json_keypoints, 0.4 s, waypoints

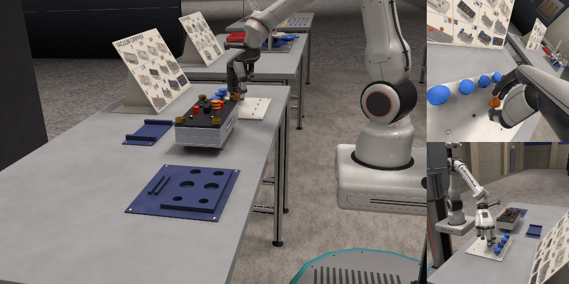R 542 -342 44, 0 0 -100, 57 -82 0, 36, tips 22 38 176, 34 95 178, 9 95 178, -14 57 94, -30 56 84. Base. Camera 251 1203 468, 23 -90 -37, -97 -23 -4
{"arm": {"points": [542.6, -342.6, 164.4, 526.0, -319.1, 44.5, 557.9, -365.6, 44.2], "thumb": [21.5, 37.6, 176.2], "index": [34.0, 95.3, 178.2], "middle": [8.8, 95.4, 178.0], "ring": [-13.9, 56.8, 93.5], "little": [-30.4, 55.7, 84.4]}, "base": [0.0, 0.0, 0.000]}

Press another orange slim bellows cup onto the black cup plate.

{"arm": {"points": [542.7, -342.8, 164.5, 529.8, -324.6, 44.6, 554.4, -360.5, 44.4], "thumb": [21.7, 43.3, 176.3], "index": [34.1, 84.9, 178.3], "middle": [8.8, 86.7, 178.0], "ring": [-13.9, 56.7, 93.5], "little": [-29.6, 55.7, 84.2]}, "base": [0.2, 0.1, 0.000]}
